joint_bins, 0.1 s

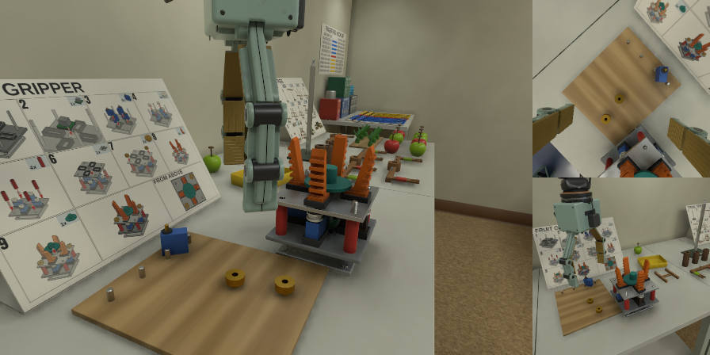R joints 18 45 99 0 35 -34, 795 -249 157, 1 0 -100, 27 -96 1, 158. Torso joints 158. Base. Camera 758 120 278, 3 -95 -31, -100 -3 2

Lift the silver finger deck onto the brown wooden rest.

131 123 130 127 131 142 229 128 128 128 128
